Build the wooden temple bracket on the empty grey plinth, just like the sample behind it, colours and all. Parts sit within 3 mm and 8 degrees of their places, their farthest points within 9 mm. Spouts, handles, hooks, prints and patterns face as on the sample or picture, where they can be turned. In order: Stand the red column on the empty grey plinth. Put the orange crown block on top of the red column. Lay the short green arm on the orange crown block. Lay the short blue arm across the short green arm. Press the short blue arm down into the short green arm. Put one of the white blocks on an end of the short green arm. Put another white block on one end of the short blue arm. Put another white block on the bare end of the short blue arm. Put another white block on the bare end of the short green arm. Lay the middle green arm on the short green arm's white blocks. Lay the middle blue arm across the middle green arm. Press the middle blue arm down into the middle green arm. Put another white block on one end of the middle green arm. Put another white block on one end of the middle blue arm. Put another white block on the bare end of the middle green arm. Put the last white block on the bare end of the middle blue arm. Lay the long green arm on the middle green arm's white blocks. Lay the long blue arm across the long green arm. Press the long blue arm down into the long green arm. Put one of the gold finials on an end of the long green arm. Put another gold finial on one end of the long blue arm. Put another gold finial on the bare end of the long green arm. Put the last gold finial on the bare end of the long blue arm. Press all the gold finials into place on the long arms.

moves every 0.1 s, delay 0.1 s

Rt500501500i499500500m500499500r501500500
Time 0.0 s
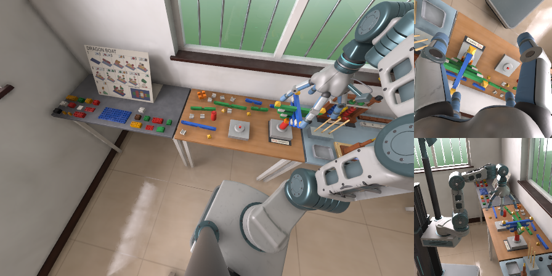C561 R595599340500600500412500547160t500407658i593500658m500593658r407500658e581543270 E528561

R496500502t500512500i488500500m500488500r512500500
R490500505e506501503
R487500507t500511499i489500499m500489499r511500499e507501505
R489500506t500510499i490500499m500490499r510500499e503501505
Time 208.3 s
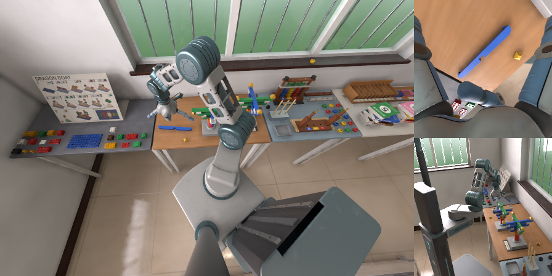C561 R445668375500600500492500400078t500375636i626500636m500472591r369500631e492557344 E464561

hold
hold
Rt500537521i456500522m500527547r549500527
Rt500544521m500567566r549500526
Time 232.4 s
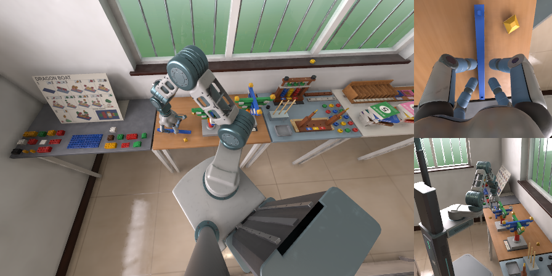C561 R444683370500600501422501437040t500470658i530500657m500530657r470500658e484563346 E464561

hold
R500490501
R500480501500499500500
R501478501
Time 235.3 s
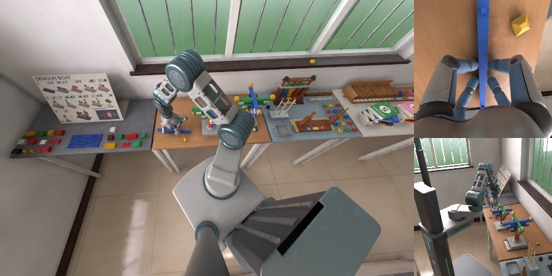C561 R444690371500600500424500436030t500475656i525500656m500525656r476500656e481568349 E464561

Rt500502501r502500501
Rt500502499i496500499m500495499r506500498
Rt500511493i482500490m500482490r519500489
Rt500518489i471500482m500471482r529500481
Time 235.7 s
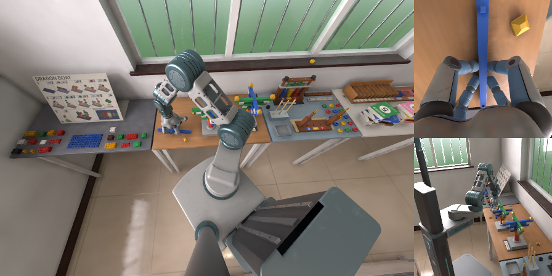C561 R444690371500600500424500435024t500478656i522500656m500522656r479500656e481568349 E464561

R500498500
R500489500t500515492i474500484
R501479500r526500484
R501471500500504500500
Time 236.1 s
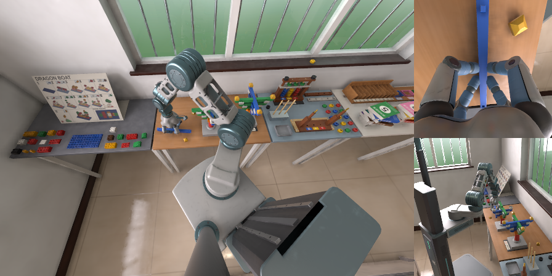C561 R444686371500600500424500436022t500480654i520500655m500521655r480500655e483565348 E464561

R502467500500510500500
R503467500500514500500
R505470501500516500500
R506473501500518499500
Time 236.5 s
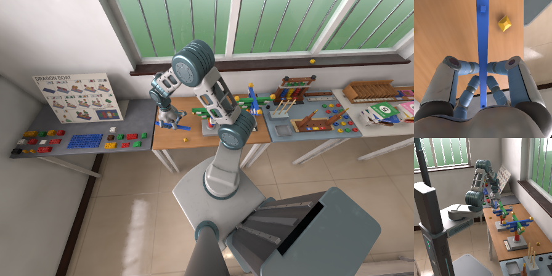C561 R445673371500600500413500450022t500480654i520500655m500521655r480500655e490558344 E464561

R506474501500518499500
R507475501500518500500
R508476501500518500500
R509478501499518500500
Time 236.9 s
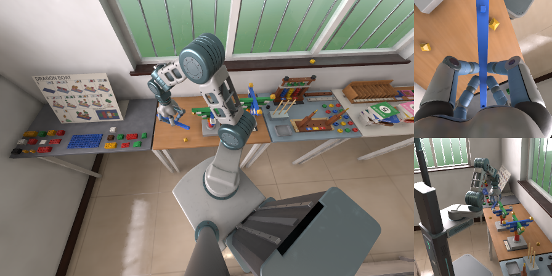C561 R448662372500600500403500475022t500480654i520500655m500521655r480500655e496553341 E464561

R509479501499518500500
R511479501500519500500
R512479501500519500500
R512480501500518500500
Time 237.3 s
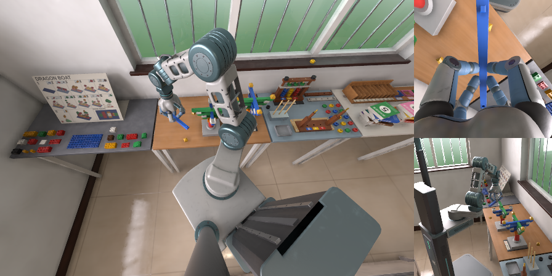C561 R453653372500600500400500503022t500480654i520500655m500521655r480500655e503549338 E464561

R513481501500518499500
R514481502500518499500
R515482502500518500500
R517482502500518500500
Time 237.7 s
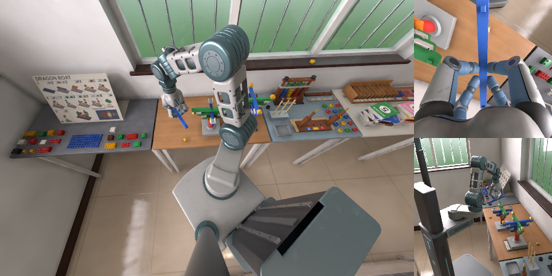C561 R459645373500600500404500529022t500480654i520500655m500521655r480500655e510546334 E464561

R519482502499518500500
R520482502499518500500
R522483502500518500500
R526483503500517500500
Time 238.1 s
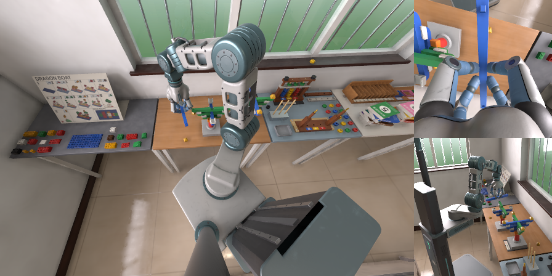C561 R467637373500600500416500554022t500480654i520500655m500521655r480500655e518544330 E464561

R531482504500515500500
R540482505500509499500
R546484505
R550489505e529499485
